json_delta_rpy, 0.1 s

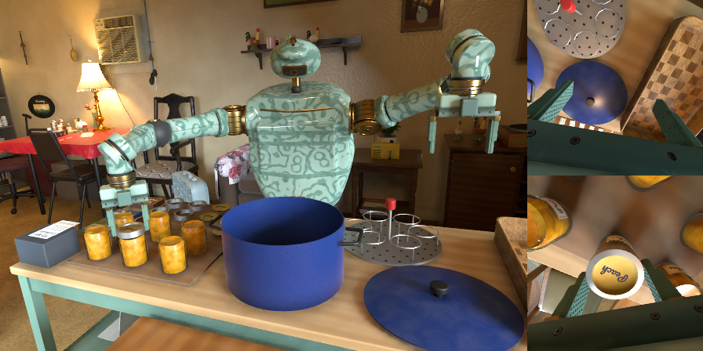R 644 -370 892, 0 1 -100, -54 84 0, 70. L 521 434 1082, 0 0 -100, 0 100 0, 110. Base. Camera 1428 199 1282, -93 -24 -28, -23 97 -5

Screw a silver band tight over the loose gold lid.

{"right": {"rotation": {"roll": -0.1, "pitch": 0.1, "yaw": -12.0}, "grip": 0.53}}
